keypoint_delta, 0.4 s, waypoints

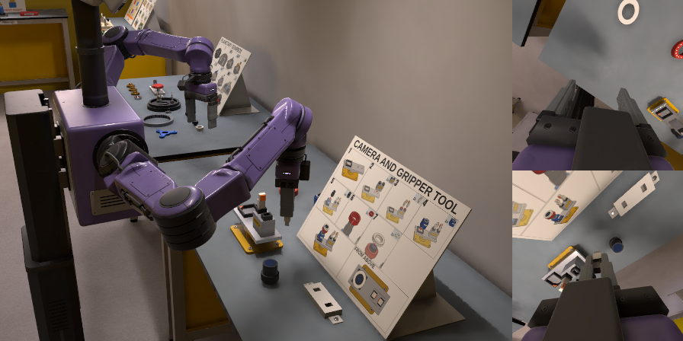R 76 562 1075, 0 100 -1, -14 -1 -99, 15. L -161 527 1583, 0 100 0, 77 0 -64, 80. Base. Camera 723, 0 40 92, 100 -1 0

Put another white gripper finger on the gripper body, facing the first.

R470476555511501478489501523 B500500500
